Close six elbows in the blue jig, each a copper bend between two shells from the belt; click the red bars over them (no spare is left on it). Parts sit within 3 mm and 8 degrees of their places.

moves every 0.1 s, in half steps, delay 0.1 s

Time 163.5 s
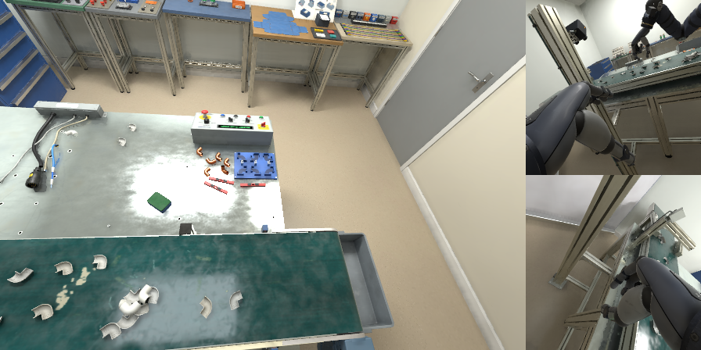C557 R353672156500600499400500494018t515524624i515570625m506543574r490540566l479539560e409666219 L352673040507581558542550424096t515512623i521394624m504394625r487393622l472396602e431664000

B502500481
B503500475
L499500503 B504500469
R501500502 B505500462
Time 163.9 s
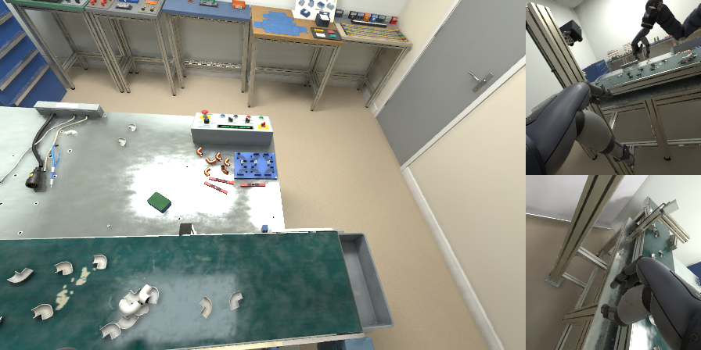C557 R355672164500600500400500500018t515524624i515570625m506543574r490540566l479539560e414666222 L347673048511581557537550422096t515512623i521394624m504394625r487393622l472396602e423664000

L501500502 B506500456
R501500502 L499500503 B506500451
B507500446
R501500502 B508500440
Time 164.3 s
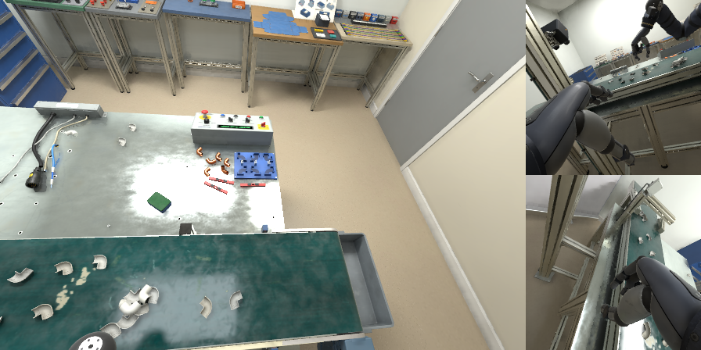C557 R362672180500600500401500514018t515524624i515570625m506543574r490540566l479539560e428666229 L338673066518581555525550417096t515512623i521394624m504394625r487393622l472396602e405665000

B508500435
B508500432
R503500501 B509500429
L501498502 B510500425
